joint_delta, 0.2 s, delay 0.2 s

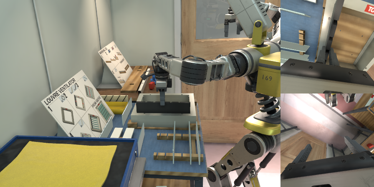R joints 141 52 -107 95 -57 111 -135, 380 -270 347, 0 0 -100, 0 100 0, 110. L joints 60 112 -58 131 101 -86 -113, 247 419 126, 0 0 -100, 72 -69 0, 13. Torso joints 358. Base. Camera -629 1135 609, 77 -52 -36, -58 -82 -6

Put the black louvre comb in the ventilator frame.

L495499491502493509504487 B500500500
